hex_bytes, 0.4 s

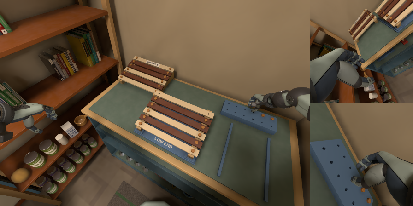R 512 565 462, 3 100 2, 22 -2 97, 24, tips 12 21 104, 20 57 106, 6 58 105, -8 34 56. L -379 414 264, 1 100 1, -34 1 -94, 45, tips 13 -11 104, 18 -68 105, 3 -68 106, -11 -68 102. Base. Head 0 49. Camera 672, 0 75 66, 100 0 0

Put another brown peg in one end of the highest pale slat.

45E86190E86D84095CB218008008008008008008008008008008008008047FE7FF80080080071B800800800800800800800800800800800800800800800800800
